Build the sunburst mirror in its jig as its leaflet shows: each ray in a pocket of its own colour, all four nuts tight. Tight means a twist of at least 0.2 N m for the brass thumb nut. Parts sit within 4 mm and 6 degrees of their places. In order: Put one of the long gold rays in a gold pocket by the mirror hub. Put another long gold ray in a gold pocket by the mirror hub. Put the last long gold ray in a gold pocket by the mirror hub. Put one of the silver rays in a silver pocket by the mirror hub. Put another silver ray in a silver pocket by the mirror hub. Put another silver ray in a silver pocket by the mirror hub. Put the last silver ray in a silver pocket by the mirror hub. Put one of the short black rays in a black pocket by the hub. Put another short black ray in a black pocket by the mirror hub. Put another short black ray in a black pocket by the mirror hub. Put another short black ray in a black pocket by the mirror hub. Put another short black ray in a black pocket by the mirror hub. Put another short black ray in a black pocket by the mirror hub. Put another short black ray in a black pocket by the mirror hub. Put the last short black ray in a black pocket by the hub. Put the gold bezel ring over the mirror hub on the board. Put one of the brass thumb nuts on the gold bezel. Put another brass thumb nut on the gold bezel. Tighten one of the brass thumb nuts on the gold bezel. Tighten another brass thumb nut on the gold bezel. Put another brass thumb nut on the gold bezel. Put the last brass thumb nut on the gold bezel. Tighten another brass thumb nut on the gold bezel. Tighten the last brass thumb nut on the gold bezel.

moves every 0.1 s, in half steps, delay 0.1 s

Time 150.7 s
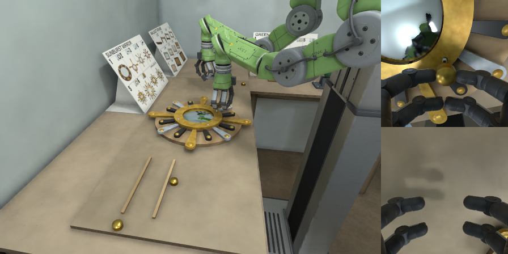C532 R522602543500600500552500415043t519470631i518530630m482530631r482470630e580556496 L535606462506600497545500589019t518519631i518484631m482492628r482508628e572544398

hold
L496502499
L490506502
L490508502
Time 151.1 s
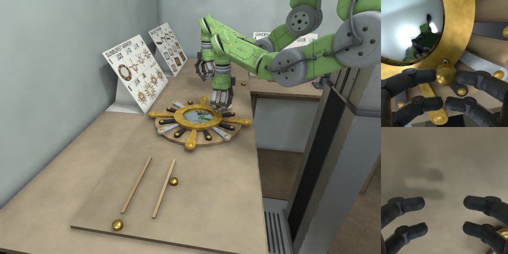C532 R522602543500600500552500415043t519470631i518530630m482530631r482470630e580556496 L534607462506600497545500589019t518519631i518484631m482491628r482509628e572544398

L496508502
L501510498
L503510497
L503508497
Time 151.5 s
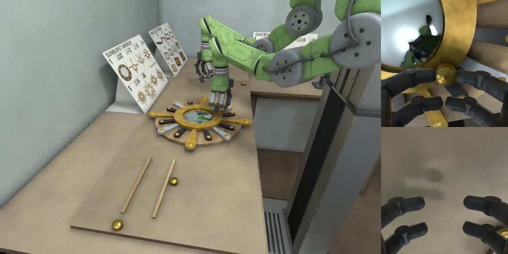C532 R522602543500600500552500415043t519470631i518530630m482530631r482470630e580556496 L533609462506600497545500589019t518519631i518484631m482491628r482509628e571545399

L501508498500502500500
L500506497500510500500
L498504496500524500500
L496500492502548501500
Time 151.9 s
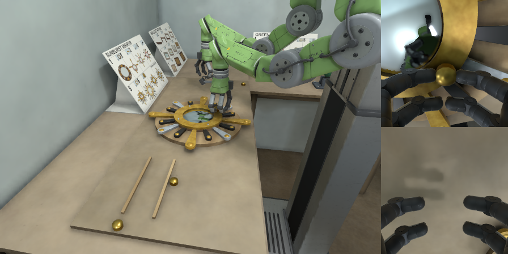C532 R522602543500600500552500415043t519470631i518530630m482530631r482470630e580556496 L533611462506600496550500587019t518519631i518484631m482491628r482509628e571546399

L493500489502572501500
L490500490500596500500
L486500491500610500500e497518503
Re499504502 L484500495500616500500e497524503
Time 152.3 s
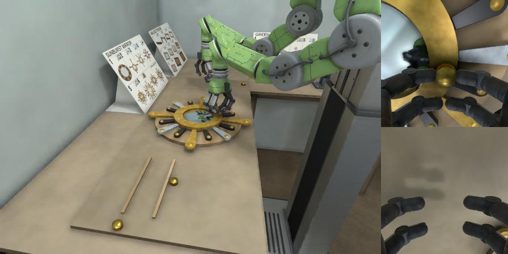C532 R522602543500600500552500415043t519470631i518530630m482530631r482470630e580556496 L531611461503600494589500546019t518519631i518484631m482491628r482509628e571547399

L484500497500616500500
L484500500499616502500t500495498i500508497m500501500r500499500
L485500503499616502500
L487500507500618500500
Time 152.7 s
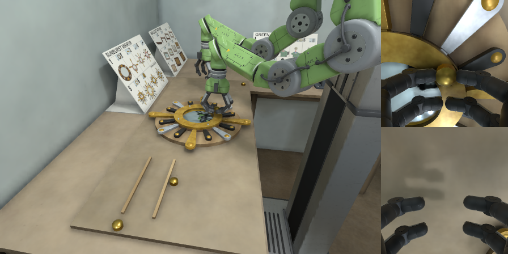C532 R522602543500600500552500415043t519470631i518530630m482530631r482470630e580556496 L527611460497600494593500464019t518519631i518484631m482491628r482509628e570552399

L490500510500618500500
L493500512500616500500
L496500515500616500500
L499500514500616500500t500496498i500507497m500499500r500501500
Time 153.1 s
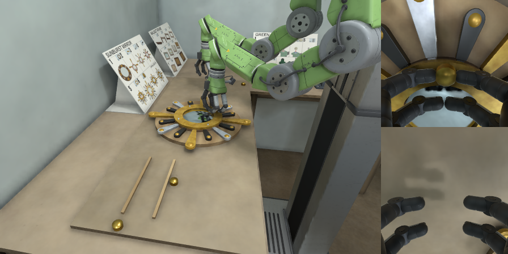C532 R522602543500600500552500415043t519470631i518530630m482530631r482470630e580556496 L525611463494600498536500407019t518519631i518484631m482492628r482508628e570554400

L503500515502618501500
L506500515500618503500t500497499m500499501r500501501
L510500513499618502500t500496499
L512500510500616500500
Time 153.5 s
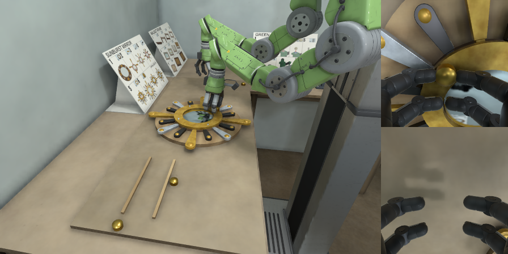C532 R522602543500600500552500415043t519470631i518530630m482530631r482470630e580556496 L525611467494600503453500412019t518519631i518484631m482491628r482509628e570557400

L516500508500616500500t500496498m500501499r500499499
L516500505500618500500m500500499r500500499
L519500502500618500500
L518500497500616500500
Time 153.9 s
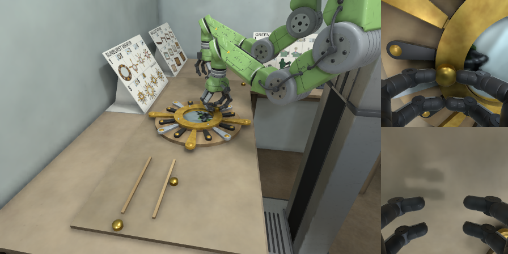C532 R522602543500600500552500415043t519470631i518530630m482530631r482470630e580556496 L528611469498600506403500477019t518519631i518483631m482491628r482509628e570558400

L518500494500616500500t500495498i500509496m500501500r500499500
L518500491500616500500m500502499r500498499
L516500487500618500500t500494497
L513500484501618498500t500495498
